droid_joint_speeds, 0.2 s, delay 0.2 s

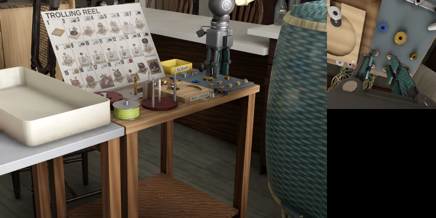R joints 146 50 39 130 -66 -68 65, 552 -232 62, 1 0 -100, -10 -100 0, 40. Torso joints 436. Camera -363 1101 473, 62 -71 -33, -75 -66 1

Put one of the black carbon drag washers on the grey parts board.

[0.04, -0.15, 0.01, 0.26, -0.02, 0.20, 0.58, 0.64, -0.006]
